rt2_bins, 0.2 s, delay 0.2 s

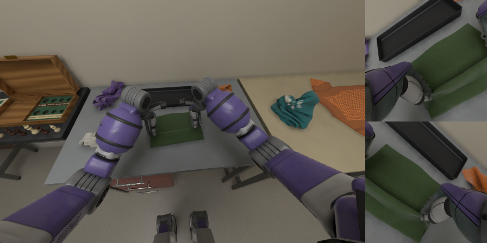R 465 -95 840, -48 -6 -88, 87 10 -48, 0, tips 15 42 125, 23 53 126, 4 49 126, -13 47 121. L 441 101 841, -47 -6 -88, -88 -10 47, 0, tips 15 -39 125, 21 -51 126, 4 -49 125, -12 -47 121. Base. Head -5 55. Camera 142 -6 1341, 57 -5 -82, -9 -100 0

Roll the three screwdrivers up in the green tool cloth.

0 128 128 125 126 131 128 255 128 128 128 128 128 128 128 128 128 128 128 128 129 128 125 127 131 128 255 128 128 128 128 128 128 128 128 128 128 128 128 128 128 128 128 128
